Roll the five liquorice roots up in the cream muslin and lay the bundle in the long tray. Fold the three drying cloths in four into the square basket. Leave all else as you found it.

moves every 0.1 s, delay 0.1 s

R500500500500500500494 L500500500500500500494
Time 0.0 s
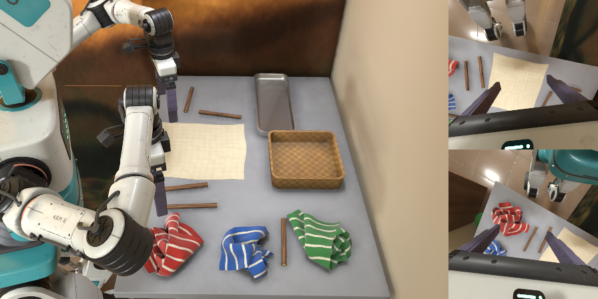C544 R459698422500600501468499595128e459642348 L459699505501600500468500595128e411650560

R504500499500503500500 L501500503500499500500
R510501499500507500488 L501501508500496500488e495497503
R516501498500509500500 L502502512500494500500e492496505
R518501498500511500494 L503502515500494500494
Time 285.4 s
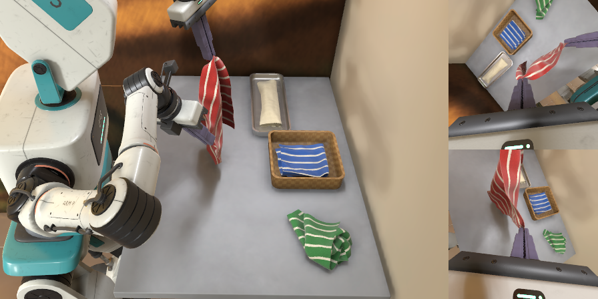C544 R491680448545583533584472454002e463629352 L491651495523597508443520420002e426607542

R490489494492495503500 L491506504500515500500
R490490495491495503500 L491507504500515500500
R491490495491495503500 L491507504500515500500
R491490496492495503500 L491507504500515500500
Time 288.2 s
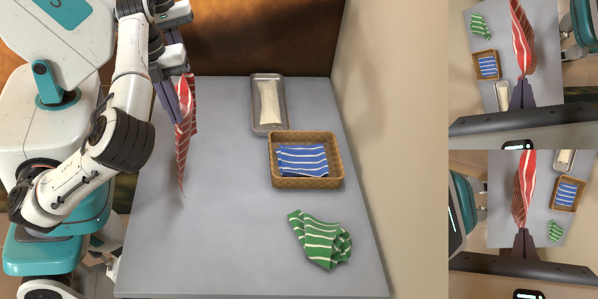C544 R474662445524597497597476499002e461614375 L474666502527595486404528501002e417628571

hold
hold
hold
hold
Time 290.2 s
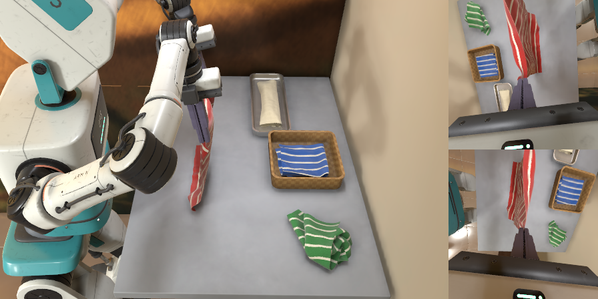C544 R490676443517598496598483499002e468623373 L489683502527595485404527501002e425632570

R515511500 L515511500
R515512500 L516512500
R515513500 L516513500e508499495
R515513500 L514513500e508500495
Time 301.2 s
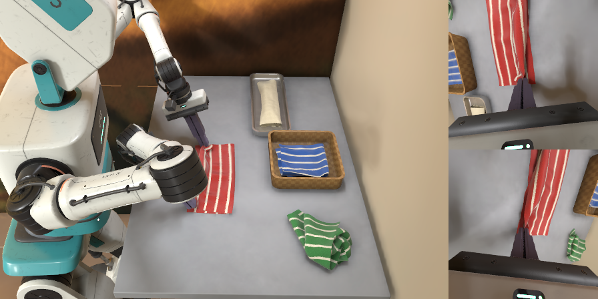C544 R478733441547588500588453499002e480641383 L485733501535593487406535499002e430649575

R494501499500500505516 L495500499500498502516
R496500499500500504500e498497496 L496499499501498502500
R498499499499500504500 L497498499501498503500
R499497500500500504500 L498497499500498503500
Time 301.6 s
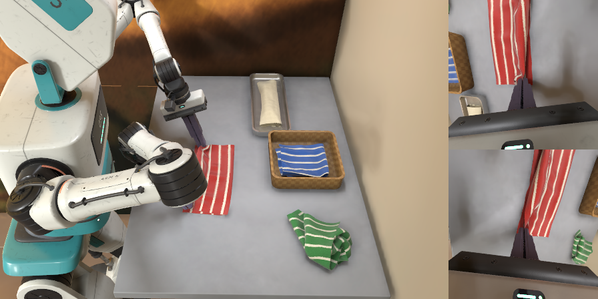C544 R476733441541591500591459499002e480641380 L483733501533594489405532496005e431648574

R499496500500500503500 L498497498500498503500
R498496499500500503500 L496498498501498503500
R497496499500500503500 L493499499501497503500
R496496499500500503500 L490500499501497503500
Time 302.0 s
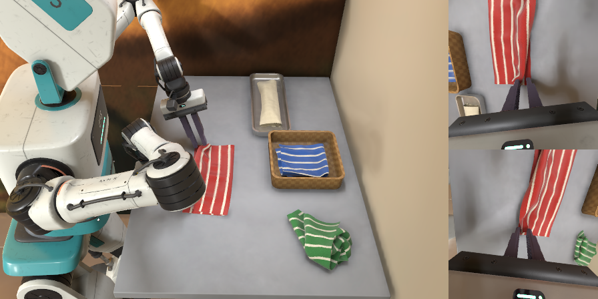C544 R475732441536593500593464499018e479640378 L482732500528595491404528494018e433646573

R495496499500500503500 L489500499501498502500
R495496499500500504500 L489499499500498502500e499495498
R496496499500500504500 L489499499500498503500
R497495499500500503500 L491500499501498503500
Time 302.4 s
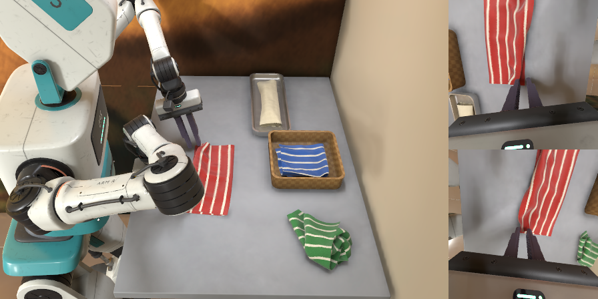C544 R473729440531595500595469499018e479640375 L476731500525597492403524490018e433644572

R498494498500500503500 L494500499501498503500
R500492496500500504500 L497497499501498503500
R503489495500500505500 L500494499501498502500
R506486492500500505500 L501490499500498502500
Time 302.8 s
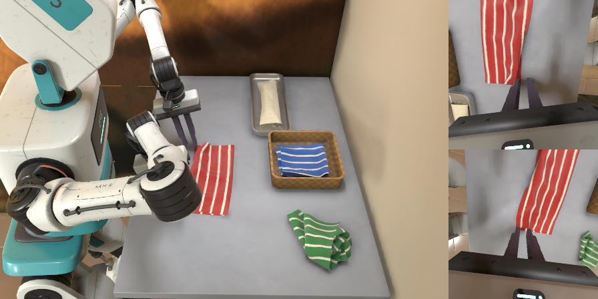C544 R473726439526597500597474499018e478639372 L475731499521598494403520487018e435643570

R508485489500500506500 L501486499500498502500
R509484488500500506500 L501484499501498502500
R509485489500500505500 L501485499
R508487491499500504500 L501487499500499501500
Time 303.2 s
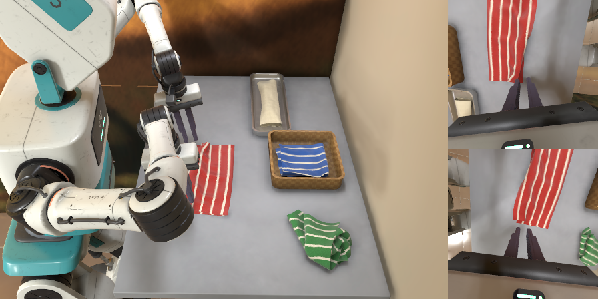C544 R476720434517598500598483499018e475640362 L475724499519598496403518485018e435641569

R506489492499500503500 L501490499500499502500
R504494496 L501494500
R502498498
R500500500
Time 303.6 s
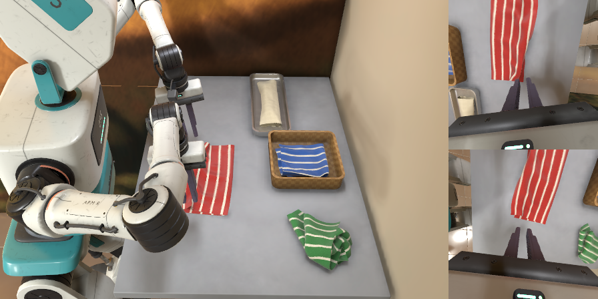C544 R478716432514599500599486499018e473640357 L475721498517598496403516484018e434639569

hold
R501500500 L500501499500499500503
R506499498 L501501497500496500500
R511499497500500501500 L503500495499492501505
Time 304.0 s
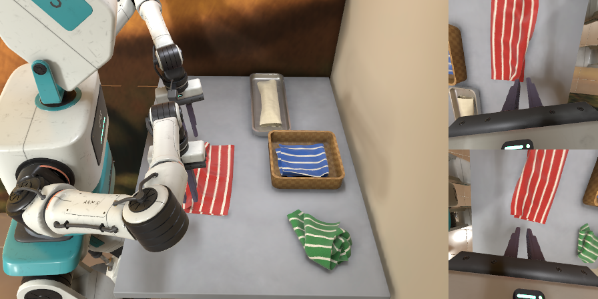C544 R479716432514599500599486499018e473640357 L475721498517598496403516483018e435639568

R514498495 L505500493498490502500
R517497495500500501503 L505501492498489502503e508493490
R518497495500500501500 L505501491499487502500
R519497494500500501500 L505500491499486502500
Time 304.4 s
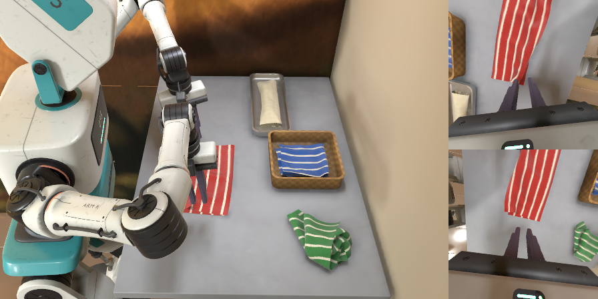C544 R486715430512599500599488499018e472641355 L477721495515599497406513467026e438637565

R520497494500500501500e498500496 L505500490498486502500
R521497494500500501500 L506500490498486502505
R522496494500500501500 L506501490499485502500
R523496493500500502500 L506501489499484502500
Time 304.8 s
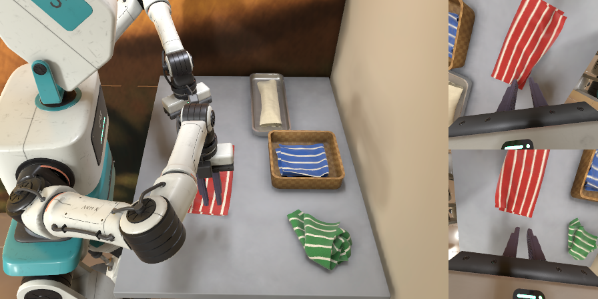C544 R494713427510599500599490499021e472642354 L480721491512599498416509447031e442635560

R523496493 L507501488498484502500
R524496493500500501503 L507501489498484502505
R524496493500500501500 L507502489499484502500
R524496493500500501500 L507503488499483503503
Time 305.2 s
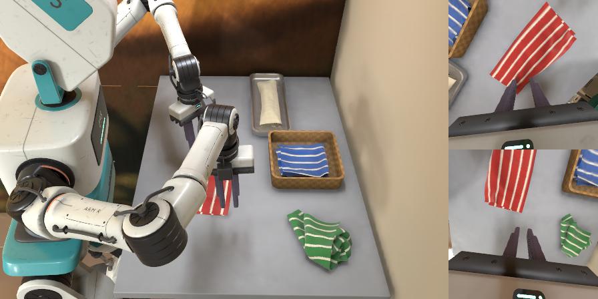C544 R506711423507600500600493499021e473644354 L483722485509600499433505426036e449633552

R524496493500500501500 L506504488499483503500
R524496494500500501500 L506504489499484502500e509496485
R524496494500500501500 L506505490499485501500
R523496493500500501500 L507505490500485501505
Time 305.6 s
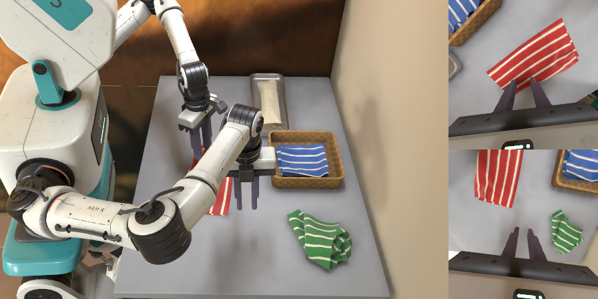C544 R516710420505600500600495499024e474645355 L485724481505600499451502413039e452633547

R522496493500500501500 L506506490500486502500
R522496494500500501500 L505506490500486502503
R521497494500500501503 L505506491500487502500
R520497494 L505506492500488501500
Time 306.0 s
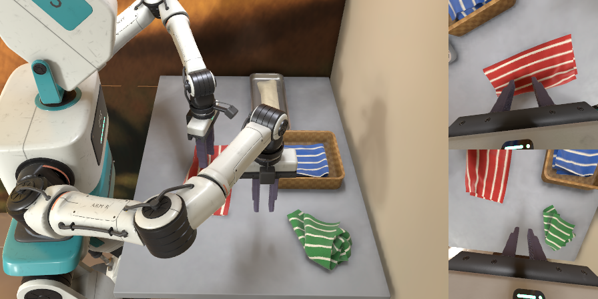C544 R525708417502600500600498499024e476646359 L488726476503600500472501404047e456633541

R518497495499500501500 L505507493500489501500
R517497496 L504507493500490501505
R516497496 L503507494500492501500
R514497495500500500500 L503507495500494501500
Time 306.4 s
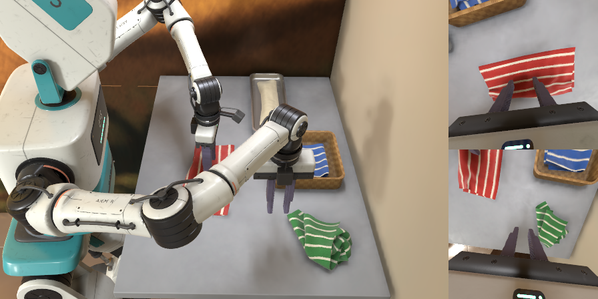C544 R533707415501600500600499499027e478647364 L490729473500600501487501401052e459634536

R512498496 L502507498500496500500
R510499498500500501500 L500508500
R506499499 L500508500
L500508500
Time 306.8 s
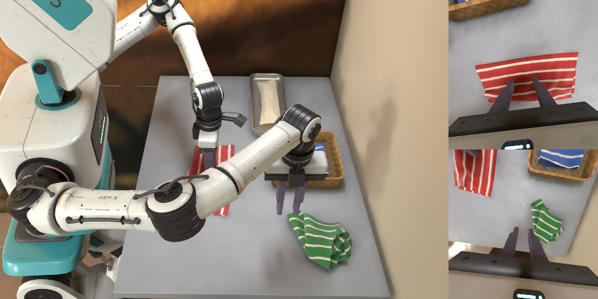C544 R538706414499600500600501499027e480647367 L490733472500600501492501400052e461635534

L500507500
L500505500
L500503500
L500502500
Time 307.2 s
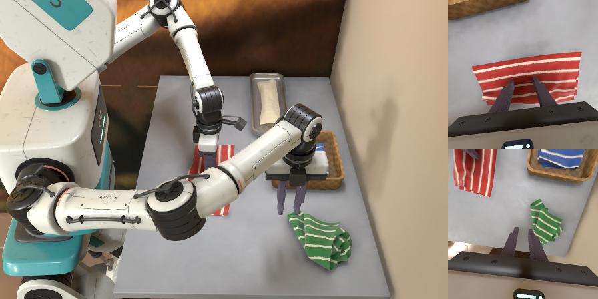C544 R538706414500600500600500499027e480648368 L490735472500600501492501400052e462637534

hold
hold
L500502500500500500495
hold
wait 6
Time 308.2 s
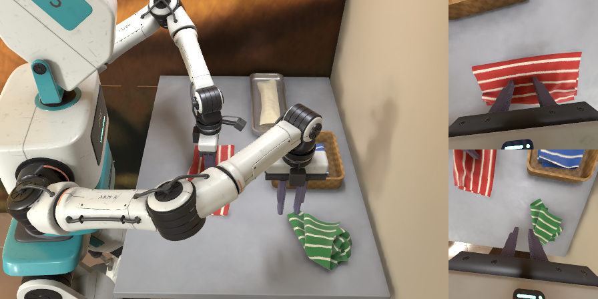C544 R538706414500600500600500499027e480648368 L490735472500600500492500400052e462637534

hold
hold
L500501500500500500496
hold
hold
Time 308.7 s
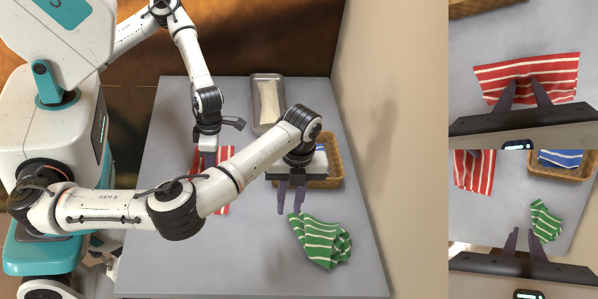C544 R538706414500600500600500499027e480648368 L490735472500600500492500400043e462637534

hold
L500501501500500500496
hold
hold
hold
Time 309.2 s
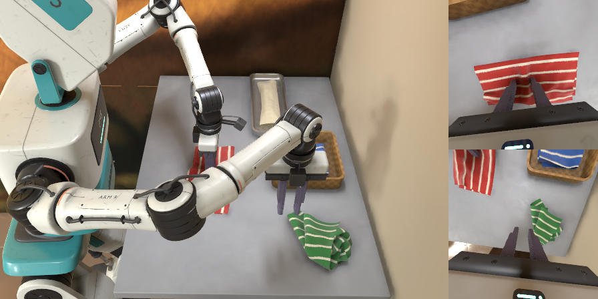C544 R538706414500600500600500499027e480647368 L490735472500600500492500400039e461637534

L500501500500500500496
hold
hold
hold
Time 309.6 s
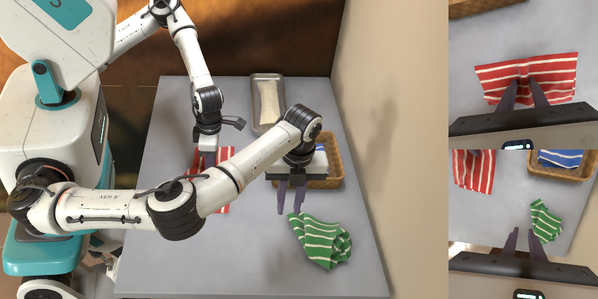C544 R538706414500600500600500499027e480647368 L490735472500600500492500400036e461637534

L500501500500500501496
hold
hold
hold
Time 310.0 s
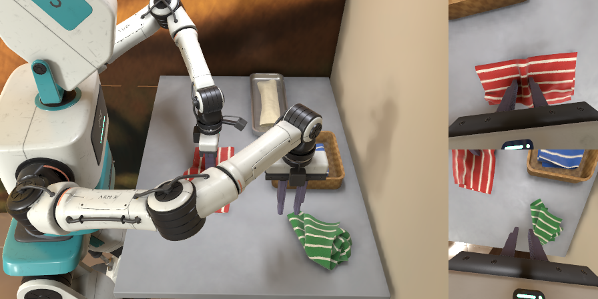C544 R538706414500600500600500499027e480647368 L490735472500600500493500400032e462637534

L499501500500500500496
hold
hold
hold
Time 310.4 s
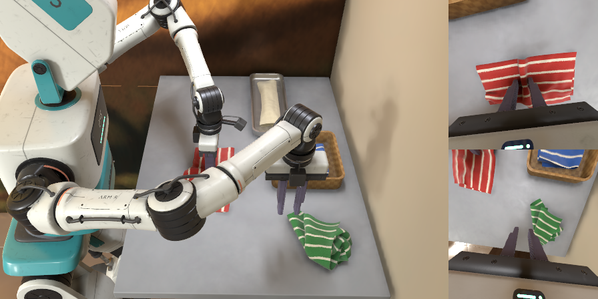C544 R538706414500600500600500499027e480647368 L490735472500600500492500400028e462637534

L500501500500500500495
hold
hold
hold
L500501500500501500496
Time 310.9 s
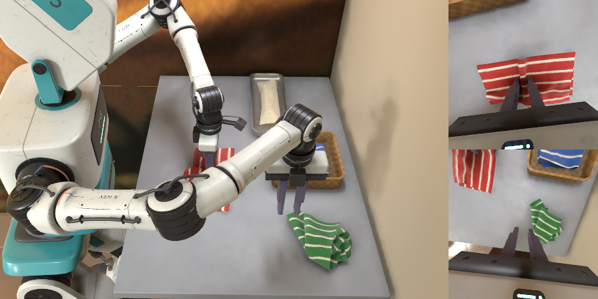C544 R538706414500600500600500499027e480647368 L490735472500600500493500400023e462637534

hold
L500501500500500500500
hold
L500501500500500500496
hold
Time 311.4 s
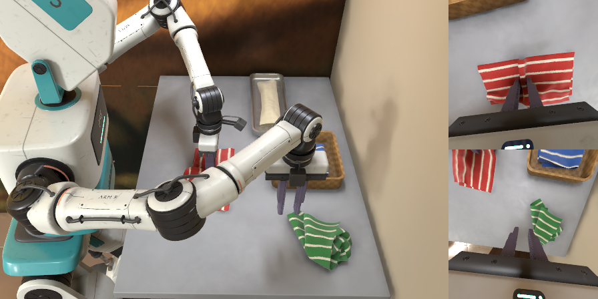C544 R538706414500600500600500499027e480647368 L490735472500600500492500400019e462637534

hold
hold
L500501500500500500495
hold
hold
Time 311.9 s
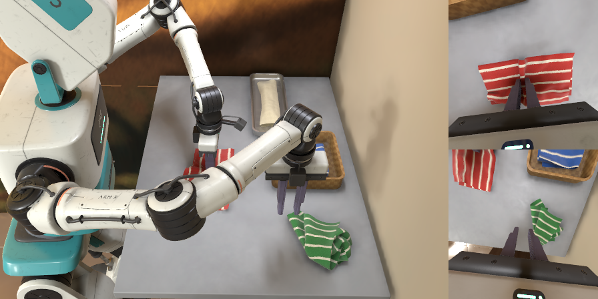C544 R538706414500600500600500499027e480647368 L490735472500600500492500400013e462637534

hold
L500501500500500500496
hold
L500501500500500500490
hold
L500501500500500500495
L500501500500500500495
L500501500500500500495
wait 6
L500501500500500500510
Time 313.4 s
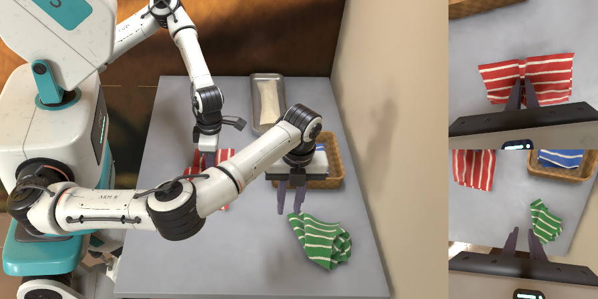C544 R538706414500600500600500499027e480647368 L490735472500600500492500400011e462637534

L500501500500500500507
hold
hold
hold
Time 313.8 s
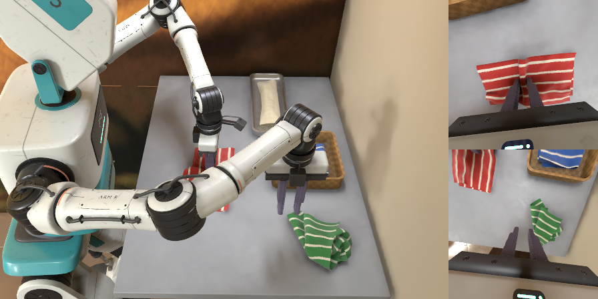C544 R538706414500600500600500499027e480647368 L490735472500600500492500400019e462637534

hold
L500501500500500500509
hold
hold
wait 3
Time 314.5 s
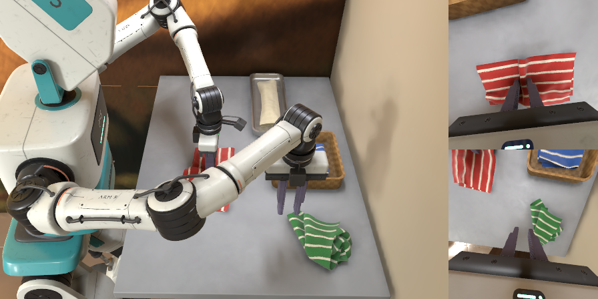C544 R538706414500600500600500499027e480647368 L490735472500600500492500400027e462637534

L500501501500500500509
hold
hold
hold
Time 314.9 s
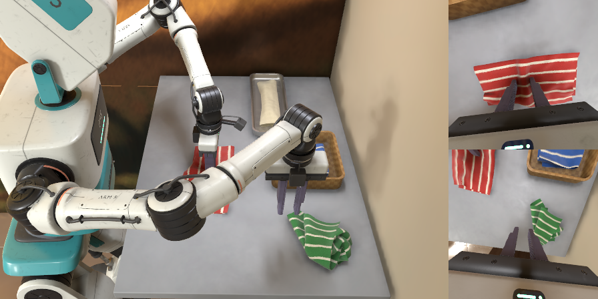C544 R538706414500600500600500499027e480647368 L490735472500600500492500400036e462637535

L500501500500500500508
hold
hold
hold
L500501500500500500508
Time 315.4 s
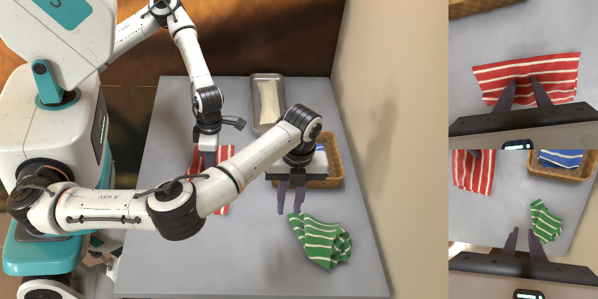C544 R538706414500600500600500499027e480647368 L490735472500600500492500400044e462637535

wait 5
L500500500
L500498500
L500496498
L499495495
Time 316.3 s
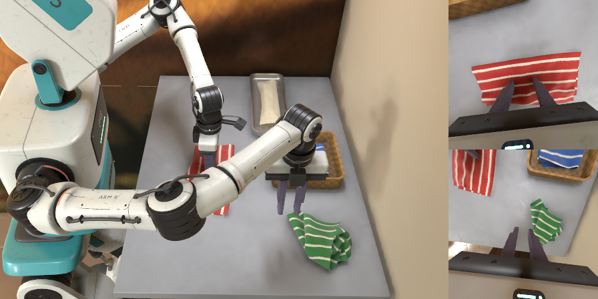C544 R538706414500600500600500499027e480648368 L490735472500600500492500400052e461637534

L499497494
L500500494
L500503496
L500504498
